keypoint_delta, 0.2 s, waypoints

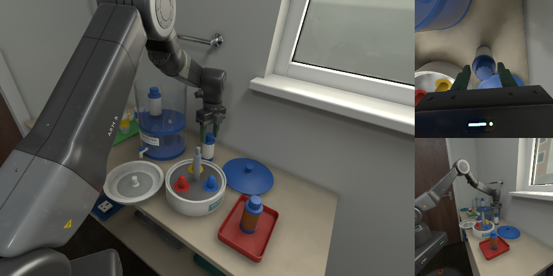R 41 447 682, 0 100 0, 74 0 67, 54. Base. Camera 1297, 4 55 83, 100 -8 0

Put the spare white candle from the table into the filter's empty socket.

R499500499531500529472500475 B500500500
